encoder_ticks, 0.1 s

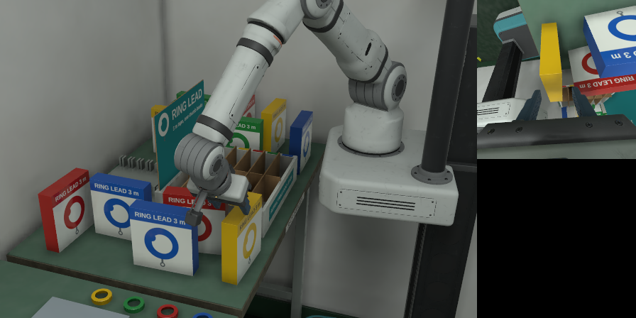R joints -59 46 93 -13 80 -14, 335 366 172, -11 -63 -77, 99 -17 0, 54. Torso joints 579. Base. Camera 98 1380 772, 19 -88 -43, -98 -22 1
1372,2567,3101,1897,2956,1892,54,579,0,0,2048

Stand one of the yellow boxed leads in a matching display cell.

1362,2588,3064,1904,2988,1895,54,579,0,0,2048
